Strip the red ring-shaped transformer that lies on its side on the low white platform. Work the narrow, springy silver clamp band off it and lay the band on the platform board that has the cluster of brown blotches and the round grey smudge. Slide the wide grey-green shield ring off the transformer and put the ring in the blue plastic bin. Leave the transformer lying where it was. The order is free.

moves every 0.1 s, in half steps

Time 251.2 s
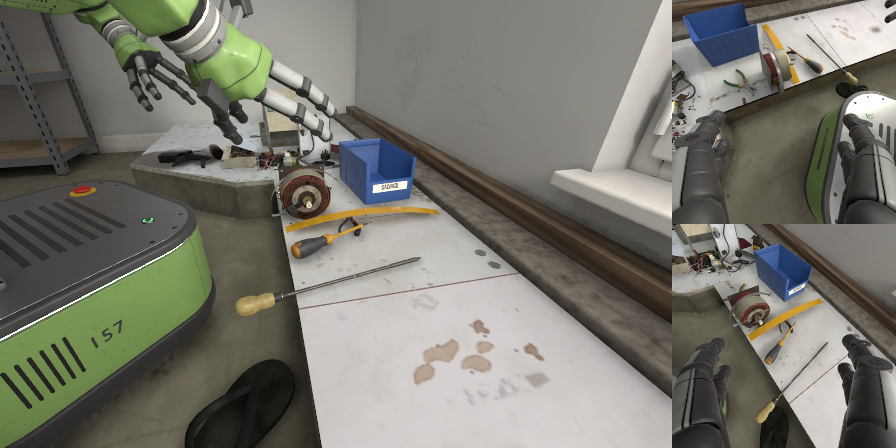C529 R480522363534568565592489464127t518426647i518574647m482574647r482426647e401452364 L407521442563576482478495403126t518574647i518426647m482426647r482574647e330458389

hold
R518502504494494494500t500506500i500494500m500494500r500506500 L490474513500494500500
R550504512487484487500t500512500i500489500m500489500r500511500 L475438534500484500500
R569506521483476480500t500511500i500489500m500489500r500511500 L464410548500478500500
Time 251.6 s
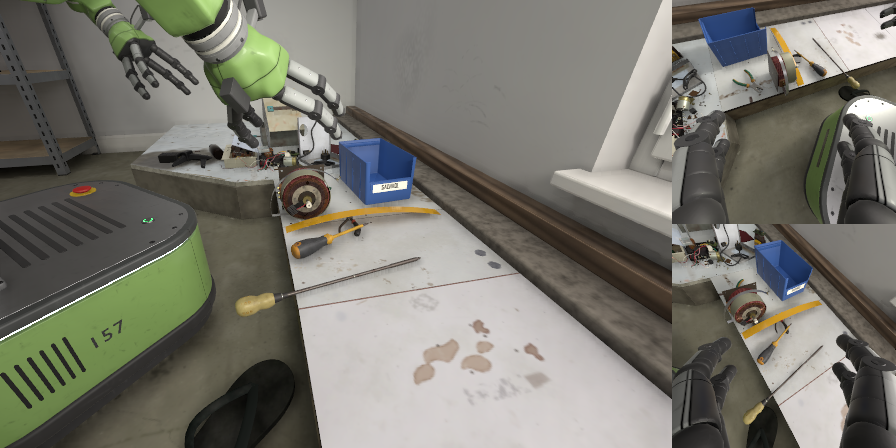C529 R486522364533569564594482471114t518435647i518565647m482565647r482435647e402453361 L404513447564576487485495401126t518574647i518426647m482426647r482574647e330457387

R571506525480474478500t500509499i500490499m500490499r500510499 L462402553500476500500
R567506529480474478500t500506500i500489500m500489500r500511500 L472426540500482500500
R564506532480476478500t500505500i500489500m500489500r500511500 L486466520
R560506539480474478500t500505500i500488500m500488500r500512500 L496492504
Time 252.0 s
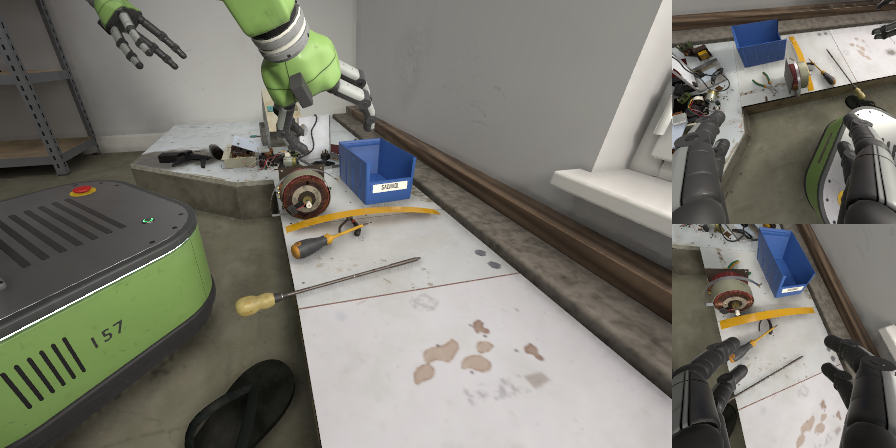C529 R500524371533573560593465493092t518444647i518552647m482552647r482448647e408455353 L399501454565576493495495400126t518574647i518426647m482426647r482574647e332455386

R555508549479474479500t500507500i500489500m500489500r500511500
R551506556480474480500t500508500i500489500m500489500r500511500
R543506562480472480500t500508500i500488500m500488500r500512500
R534506565481472479500t500509500i500488500m500488500r500512500
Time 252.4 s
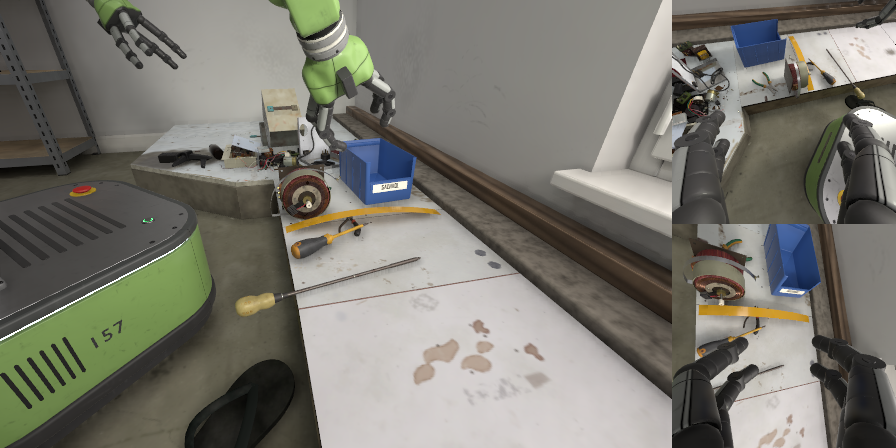C529 R510526383532577555586452517068t518454647i518537647m482537647r482463647e415457350 L399501454565576493495495400126t518574647i518426647m482426647r482574647e332455386

R523508568481472479500t500509500i500488500m500488500r500512500
R513506569480472480500t500509500i500488500m500488500r500512500
R502506569480472483500t500511500i500489500m500489500r500511500
R495506571480470483500t500512500i500494500m500494500r500506500
